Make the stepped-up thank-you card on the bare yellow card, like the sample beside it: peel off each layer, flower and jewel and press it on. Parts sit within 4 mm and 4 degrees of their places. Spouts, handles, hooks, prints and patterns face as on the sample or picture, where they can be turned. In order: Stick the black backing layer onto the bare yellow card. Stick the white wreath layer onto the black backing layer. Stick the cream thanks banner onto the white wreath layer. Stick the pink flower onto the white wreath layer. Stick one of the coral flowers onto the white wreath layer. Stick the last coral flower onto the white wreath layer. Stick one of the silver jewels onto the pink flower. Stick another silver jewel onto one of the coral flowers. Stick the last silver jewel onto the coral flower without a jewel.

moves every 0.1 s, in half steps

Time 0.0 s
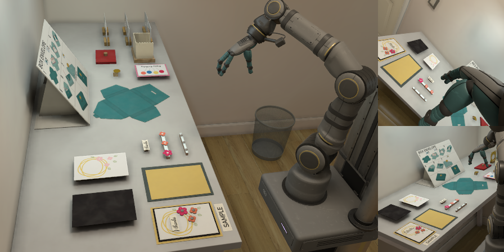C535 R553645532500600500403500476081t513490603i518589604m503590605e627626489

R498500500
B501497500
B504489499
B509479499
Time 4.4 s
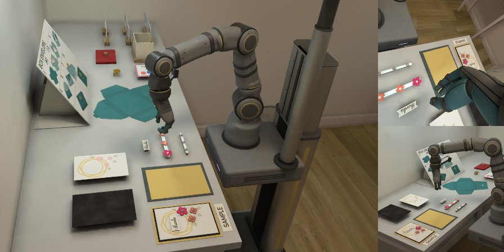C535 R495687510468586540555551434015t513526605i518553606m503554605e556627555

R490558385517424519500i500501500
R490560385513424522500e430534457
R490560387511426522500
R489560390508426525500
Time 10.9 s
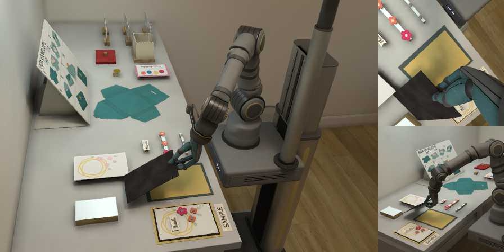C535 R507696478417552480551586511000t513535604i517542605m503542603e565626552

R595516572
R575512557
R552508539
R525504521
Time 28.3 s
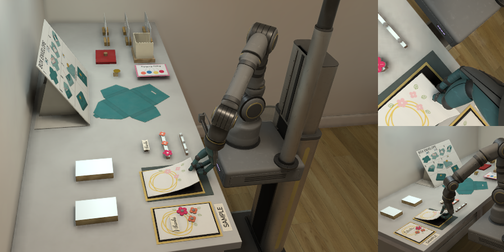C535 R524713491427566481563575517000t513534603i518541605m502542604e573625555

R499508502503500487500
R498504500502500491500
hold
hold
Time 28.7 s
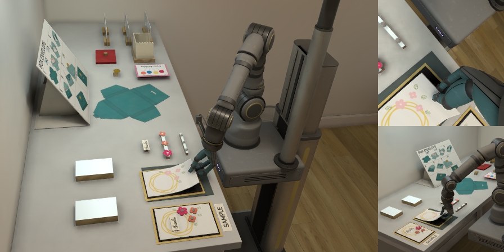C535 R524714491430569482567572518000t513534603i518541605m502542604e570625554

hold
R499500502501498496500
R500500502503498493500t505533480m502489493
R498502500503498487500
R498504500504500483500
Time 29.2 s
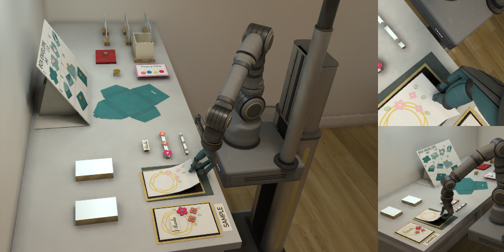C535 R524715491433572482570569519000t513534603i518541605m503542603e568626553

R496504501505500478500
R494504501505500478500
R494502499505500478500
R494502499505500478500
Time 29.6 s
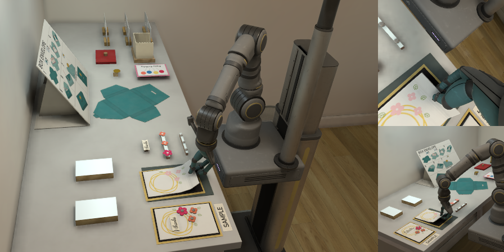C535 R524716491443581485578559521000t513534603i518541605m504542603e563626551

R496502499505500478500
R494502501505500478500
R494502501506500480500
R494502501506500482500
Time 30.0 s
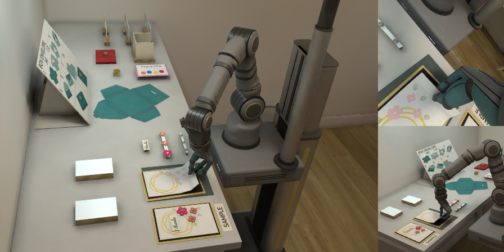C535 R524716491455588488585547523000t513534603i518541605m504542604e556628550

R496502501505500487500
R496504501502500489500
R498506500502500491500
R498508500502500491500
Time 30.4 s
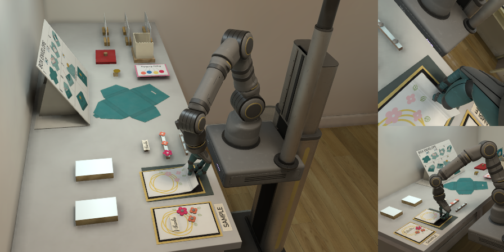C535 R524717491462592490589540524000t513534603i518541605m504542604e552629549

R498506500503500493500
R498502500501500494500
R496500501501500494500
R496498501502500491500
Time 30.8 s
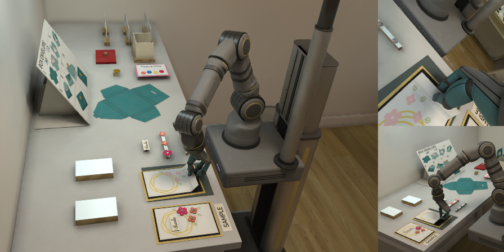C535 R523718491465593491590536524000t513534603i518541605m504542604e550630548

R496498501502500491500
R496498501502500491500
R498498500
hold
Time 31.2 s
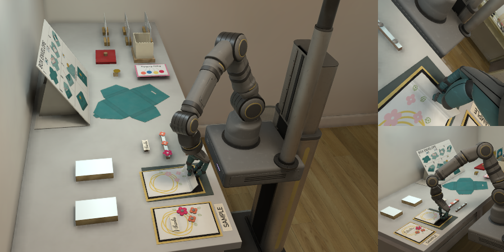C535 R523717491470595492592531525000t513534603i518541605m504542604e548631547

hold
R494498499503498487500t503518492i498487494m500494497
R489498498507498476500t499500500i500499500m500499500
R485500499509500467500t500499500i500501500m500501500
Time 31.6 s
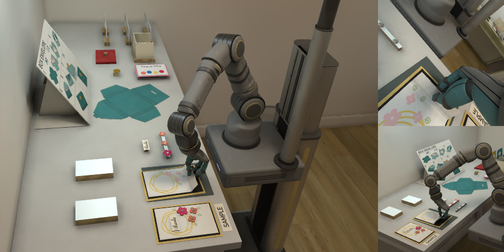C535 R523717491474596493593527525000t513533603i519542605m503543604e544633546

R485502499510500465500t500499500i499502500m500502500
R485504499510500465500t500499499i500502499m500502499
R487504497510500465500t500498499i500502499m500502499
R489504498508500465500t500491500i500511499m500509500
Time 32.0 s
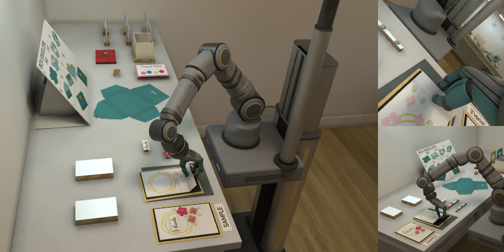C535 R521718490498600500596502527002t513532603i518546605m503546604e534640543

R489506498508500465500t500482501i499518499m500517500
R489506498508500465500t500479502i499521499m501518501
R492508500509500467500t500481501i499517498m500510501
R496506501507500478500t500484501i499513499m500503501
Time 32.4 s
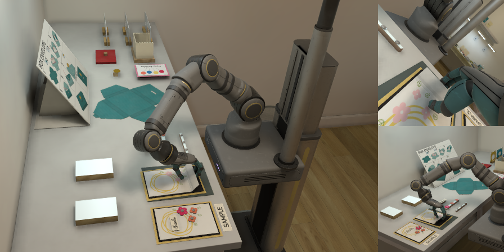C535 R520718490519598505594480526030t513520603i517561604m504563605e526649539

R500504502t500484500
R505504503501500498500t500483501
Rt500489502i500506501
Rt500504501i501494501m500498499
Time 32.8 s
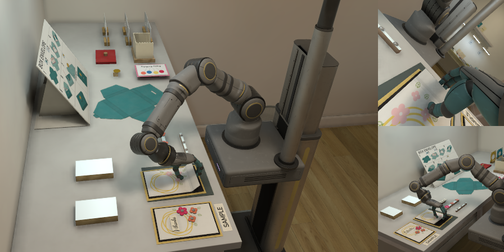C535 R521718490523597507593476526039t513516603i517571604m503563605e525651539

Rt501520497i500482500m500493498
Rt503533488i500474495m500488496
Rt501516496i500494500m500504500
Rt499488502i501521501m500517502
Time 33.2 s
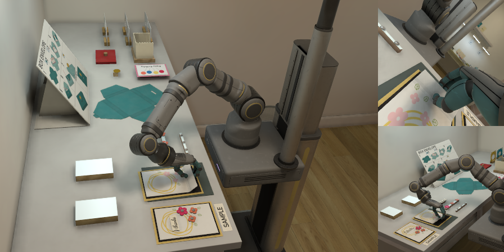C535 R520719490523597507594476526009t514535599i517557604m503556603e525651539

Ri500521501m501520503
Ri500521500m500518501
Ri500519497m500507500
Ri500505499m500501499
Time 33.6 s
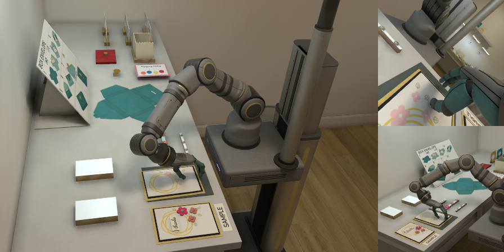C535 R521719490524597507593475526042t513524602i518579605m504577606e525651539

Ri500497500
Ri500491501
Rt500495501
hold
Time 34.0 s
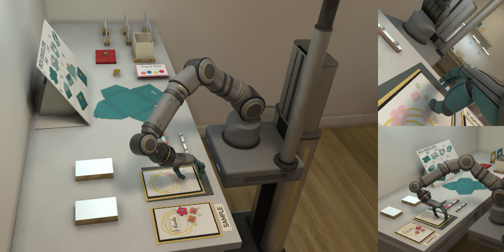C535 R521719490524597507593475526042t513522602i518578605m504576605e525651539

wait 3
R498500500
R499488502
R493476506
R473466527499502504500
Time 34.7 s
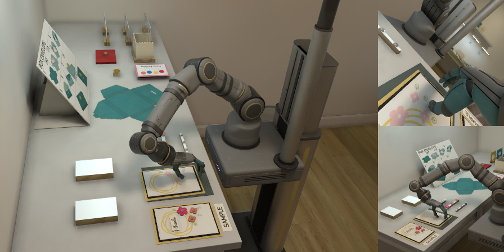C535 R520717490524597507593476526045t513519603i518577605m504576605e525650539

R451464553496502509500
R429470574495502513500
R421476584495502515500
R419484585497504515500
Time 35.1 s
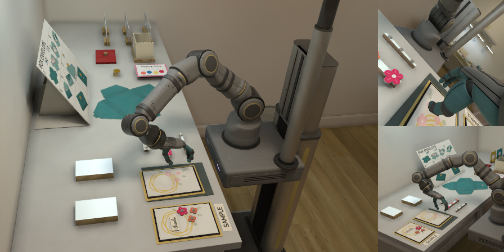C535 R511712499518598504595482525046t513518603i518577605m504576605e526646546

R424486579497502515500
R439490563499502513500
R459492542
R478494521499500504500
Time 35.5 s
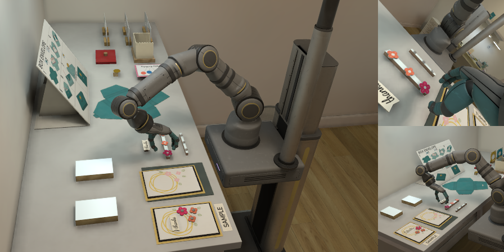C535 R497709513509600502597491524046t513518603i518577605m504576605e526645551

hold
hold
hold
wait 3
R502500501
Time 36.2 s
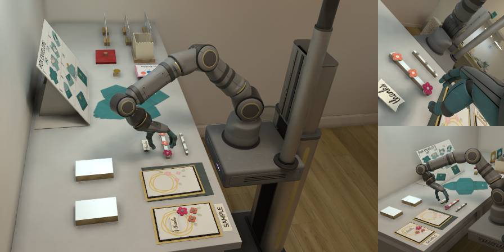C535 R496709514508600502597492524046t513518603i518577605m504576605e526645552

hold
hold
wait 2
Rt500497501i499501501m500495499
Rt500488502i498505500m500478492
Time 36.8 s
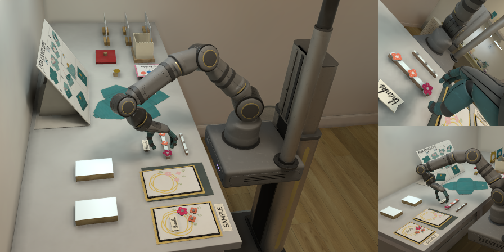C535 R497709514508600502597491524046t513517603i518577605m504576605e526644552

Rt500482502i496509500m500466477
Rt500476499i496508499m501467464
Ri498505499m499482468
Rt501488498i497505498m500492478
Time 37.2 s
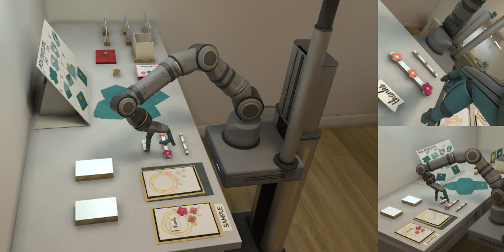C535 R497709514508600502597491524052t512498605i516585605m504541578e526644552

Rt500494499
Rm501498496
hold
R499500502t500508501i499496500
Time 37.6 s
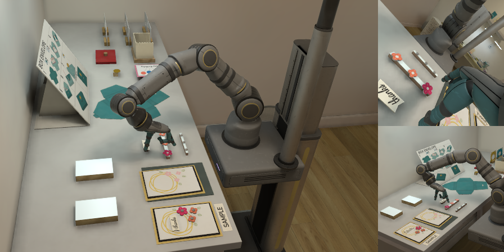C535 R497709514508600502597491524060t513489603i513586605m505537563e526644552

R494502508500500502500t500511498i499490494
R487504513t500513494i499488491
R482506519499502502500t500513488i500491489
R482506519499502502500t500511488i500492489
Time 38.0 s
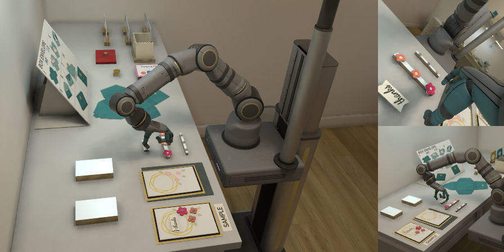C535 R495710516507600502597492524038t513504599i513573598m505536563e526645552

R480506521499500504500t501511492i501490494
R482504521501500504500t501511496i501490496
R480506521499500504500t500505500i501500500
R482506519t500504499i500497499m500500499
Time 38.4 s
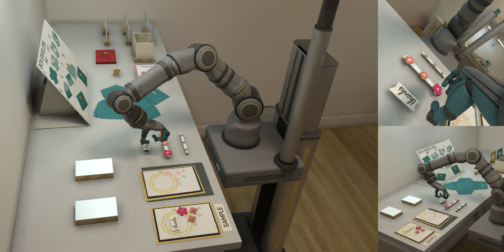C535 R491711519505600501597495523021t514516591i514563592m505536563e525645554

R480506519499500504500t500500499i500497500
R482506521t500501499
R480506521499502504500t500502500
R482506521t500499500
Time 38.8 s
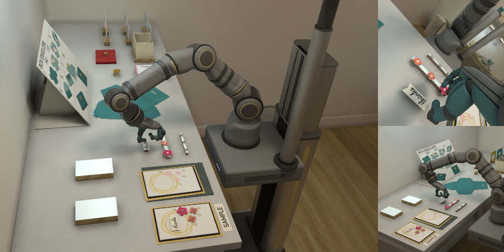C535 R488712523503600501597497523019t513517590i514560592m505536562e525646555

R482508519499500504500t501503499i501495498m500500499
R485512516t500501500i500499500m500500501
R487516513501500504500t500502499i500497499m500501500
R489518513t500500501i500502501m500500501
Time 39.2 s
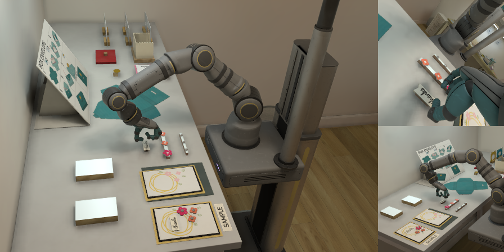C535 R485714526501600500597499523016t514519590i514558591m505536562e524647556

R492518510
R494518508498500500500
R497520503
R499520502
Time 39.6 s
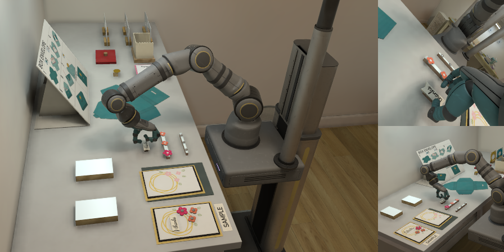C535 R484718527500600500597500522017t514519591i514559592m505536563e523648556

R500520500
R500516500
hold
hold
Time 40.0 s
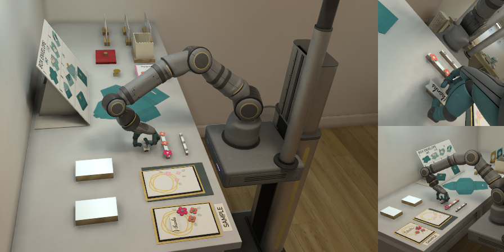C535 R484721527500600500597500523017t514519591i514559592m505536563e522649556

hold
Rt500504500i500496500
Rt500505500i500495500
Rt501505500
R500500502i501495500
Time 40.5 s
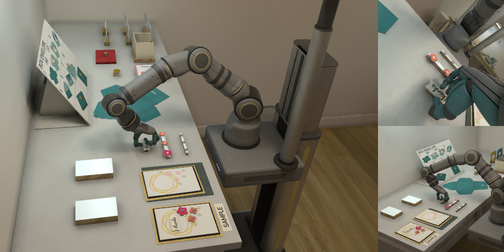C535 R484721527500600500597500523011t514523591i514555592m505536563e522649556

Ri501495500
Rt500502499i500495500
Rt500498499i500499499
Rt500501498i500498498m500500499
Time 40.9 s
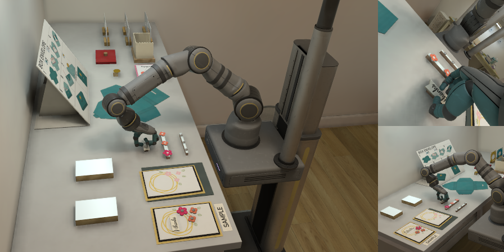C535 R484721527500600500597500523008t514523591i515552592m505536562e522649556

Rm500500497
Rt500502499i500497499
Rm500500497
Rm500500497
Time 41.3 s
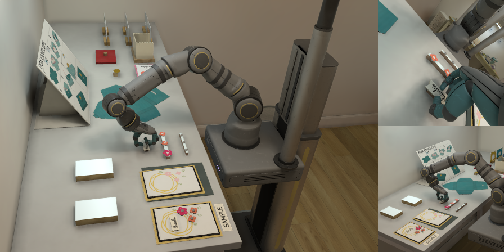C535 R484721527500600500597500523008t514524590i515552591m505536560e522649556

hold
Rm500500498
hold
hold
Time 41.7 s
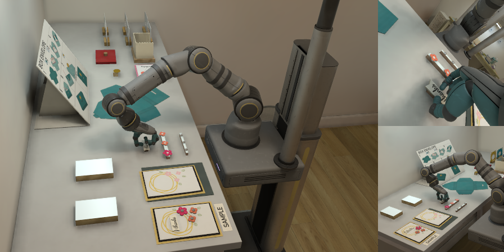C535 R484721527500600500597500523008t515524590i515552592m505536557e522649556

R496500501
hold
R494498499i501496499m500501499
R496496499
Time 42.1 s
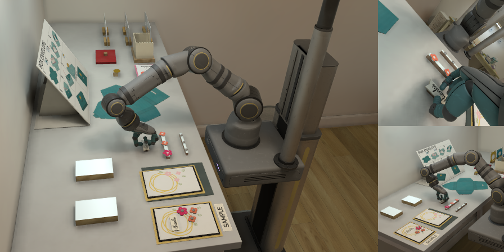C535 R483721527500600500597500523008t515524590i515552592m505537557e522649556

R499486496
R506476488
R517474459
R530478425
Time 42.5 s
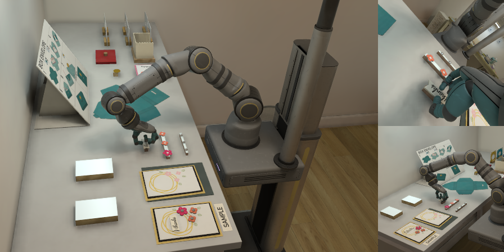C535 R484718524500600500597500522008t515524590i515552592m505537556e522648555

R540484396
R543488385
R547494382500500500500
R547502382
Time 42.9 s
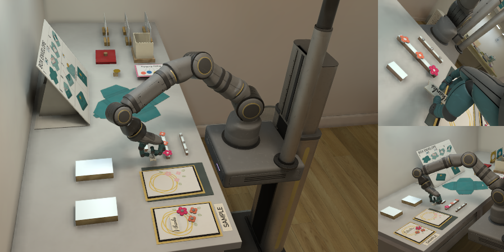C535 R490716507500600500597500523008t515524590i515552592m505537556e523650546

R546508387
R542514396
R531516421
R520516452
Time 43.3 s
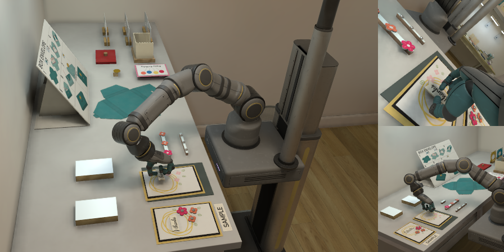C535 R499718485500600501597500523008t515524590i515552592m505537556e522656536

R508510480
hold
hold
hold
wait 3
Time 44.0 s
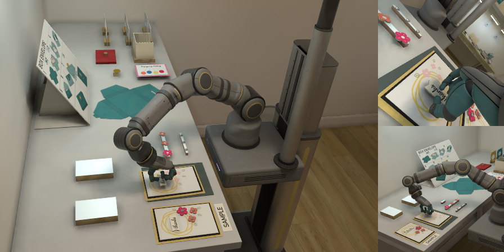C535 R500719482500600500597500523008t515524590i515552592m505537556e522657534

hold
R499506502
R497514503
R497518503
R499516502
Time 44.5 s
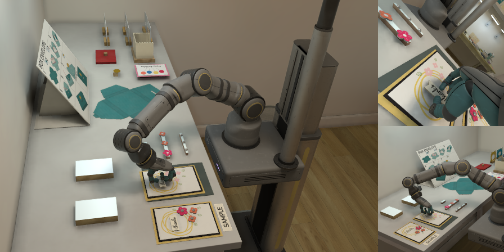C535 R500721482500600500597500523008t515524590i515552592m505537556e522658534

hold
R500504502
hold
hold
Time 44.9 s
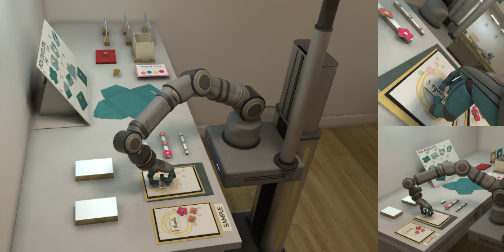C535 R500723482500600500597500523008t515524590i515552592m505537556e522659534

Rt500501500i500498499
Rt500501500i500500501
Rt500499500i500501500
Rt500498500i500502500
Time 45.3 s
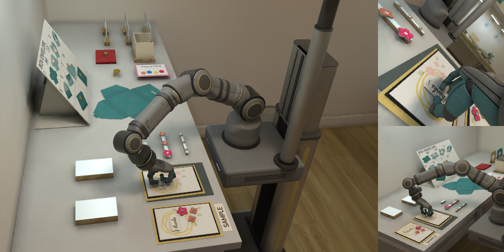C535 R500722482500600500597500523008t515524591i515552592m505537556e522659534

Rt500497500
Rt500498500
R498494500t500500499
R498484500t500502500
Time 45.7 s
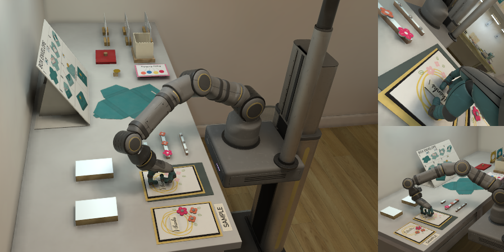C535 R500723482500600500597500523012t515521590i515554592m505537556e522659534

R494480499499500504500i500503500m500500502
R485484499498500511500i499502500m500499504
R477492497497500513500m500500504
R477498497497500513500m500500504
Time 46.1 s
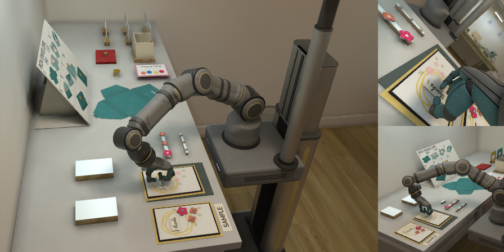C535 R498720482495600499597505523011t514523590i515556592m505537559e522658534

R484500500m500500503
hold
hold
hold
R500504502
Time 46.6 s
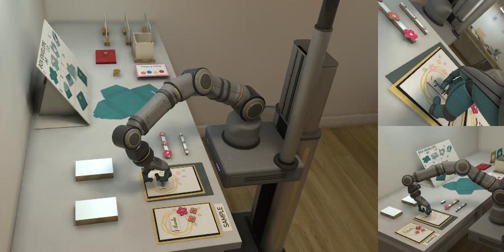C535 R495720482492600498597508523010t514523590i514556592m505537562e522658534

R500510502
R500514502
R499514502
hold
